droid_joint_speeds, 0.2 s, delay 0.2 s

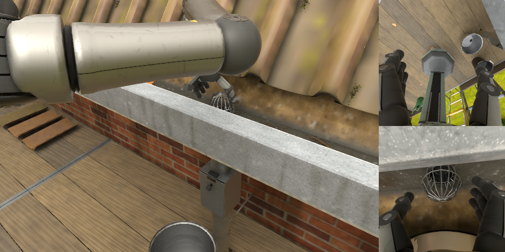R joints 61 75 -60 88 -80 -28 55, 536 -602 896, 25 -31 -92, 74 67 -3, 106, tips 0 -63 145, 23 60 147, 0 61 147, -23 61 147. L joints 130 -3 -122 77 -66 46 -102, 559 -27 1086, 0 0 -100, 0 -100 0, 126, tips 0 76 145, 23 -74 147, 0 -74 147, -23 -74 147. Torso joints 708. Camera -295 -461 1352, 82 -4 -57, -9 -99 -6

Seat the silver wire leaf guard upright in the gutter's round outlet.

[1.22, 0.14, -1.28, 0.30, -0.01, 0.26, 0.31, 0.15, 0.000, 0.000, 0.000, 0.000, 0.000, 0.000, 0.000, 0.000, 0.000, 0.000, 0.000, 0.000, 0.00, 0.00, -0.01, 0.01, 0.01, 0.00, 0.01, 0.00, 0.000, 0.000, 0.000, 0.000, 0.000, 0.000, 0.000, 0.000, 0.000, 0.000, 0.000, 0.000, 0.002]
